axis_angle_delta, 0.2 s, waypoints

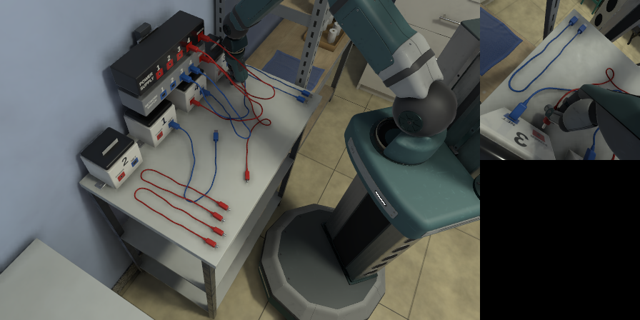R 320 -524 34, 37 -51 -78, -46 63 -63, 0, tips 44 52 114, 21 47 120, 5 40 64. Base. Camera 575 335 841, -20 -53 -82, -96 29 5

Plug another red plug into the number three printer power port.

position: 0.0 0.0 0.0; rotation: -0.52 -0.86 0.01 0.2; thumb: -1.6 0.0 0.3; index: 0.0 -0.2 -0.1; middle: 0.0 0.0 0.0
base: 0.0 0.0 0.0
